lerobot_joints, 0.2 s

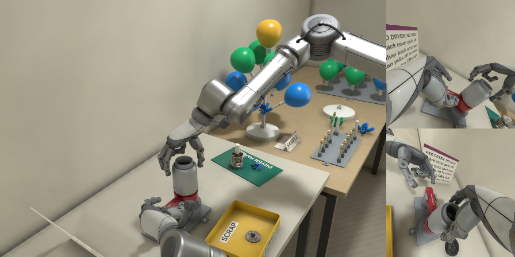R joints 102 37 -104 97 77 -32 44, 691 59 172, -1 -1 -100, 65 76 -1, 81, tips 11 2 134, 26 100 135, 7 100 135, -11 44 71. L joints 17 52 -33 119 17 -27 115, 644 188 151, 32 -89 -33, -94 -34 0, 30, tips 13 -19 134, 16 -82 135, 7 -47 81, -11 -43 72. Torso joints 691. Base. Camera 158 702 735, 54 -70 -46, -80 -59 -4
{"right_j1.pos": 101.6, "right_j2.pos": 36.7, "right_j3.pos": -103.7, "right_j4.pos": 96.9, "right_j5.pos": 76.8, "right_j6.pos": -31.8, "right_j7.pos": 44.1, "right_grip.pos": 79, "right_thumb_x.pos": 10.7, "right_thumb_y.pos": 2.2, "right_thumb_z.pos": 133.8, "right_index_x.pos": 25.5, "right_index_y.pos": 100.1, "right_index_z.pos": 135.1, "right_middle_x.pos": 6.5, "right_middle_y.pos": 99.5, "right_middle_z.pos": 135.5, "right_ring_x.pos": -10.7, "right_ring_y.pos": 43.5, "right_ring_z.pos": 71.0, "left_j1.pos": 16.6, "left_j2.pos": 52.0, "left_j3.pos": -33.2, "left_j4.pos": 118.7, "left_j5.pos": 16.6, "left_j6.pos": -27.1, "left_j7.pos": 115.1, "left_grip.pos": 29, "left_thumb_x.pos": 13.4, "left_thumb_y.pos": -18.8, "left_thumb_z.pos": 134.0, "left_index_x.pos": 16.5, "left_index_y.pos": -82.5, "left_index_z.pos": 135.4, "left_middle_x.pos": 6.9, "left_middle_y.pos": -47.0, "left_middle_z.pos": 80.7, "left_ring_x.pos": -10.6, "left_ring_y.pos": -43.4, "left_ring_z.pos": 71.8, "t1.pos": 690.5, "forward.pos": 0.0, "left.pos": 0.0, "turn_left.pos": 0.0}

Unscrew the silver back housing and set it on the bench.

{"right_j1.pos": 101.1, "right_j2.pos": 35.5, "right_j3.pos": -103.4, "right_j4.pos": 100.0, "right_j5.pos": 61.2, "right_j6.pos": -43.3, "right_j7.pos": 74.5, "right_grip.pos": 78, "right_thumb_x.pos": 10.4, "right_thumb_y.pos": 2.0, "right_thumb_z.pos": 133.8, "right_index_x.pos": 25.5, "right_index_y.pos": 99.9, "right_index_z.pos": 135.1, "right_middle_x.pos": 6.5, "right_middle_y.pos": 100.0, "right_middle_z.pos": 135.4, "right_ring_x.pos": -10.7, "right_ring_y.pos": 43.6, "right_ring_z.pos": 70.8, "left_j1.pos": 16.6, "left_j2.pos": 52.1, "left_j3.pos": -33.1, "left_j4.pos": 118.7, "left_j5.pos": 16.6, "left_j6.pos": -27.1, "left_j7.pos": 115.2, "left_grip.pos": 29, "left_thumb_x.pos": 13.2, "left_thumb_y.pos": -18.6, "left_thumb_z.pos": 134.1, "left_index_x.pos": 16.5, "left_index_y.pos": -82.5, "left_index_z.pos": 135.3, "left_middle_x.pos": 6.8, "left_middle_y.pos": -47.0, "left_middle_z.pos": 80.9, "left_ring_x.pos": -10.6, "left_ring_y.pos": -43.2, "left_ring_z.pos": 72.1, "t1.pos": 690.4, "forward.pos": 0.0, "left.pos": -0.1, "turn_left.pos": 0.0}
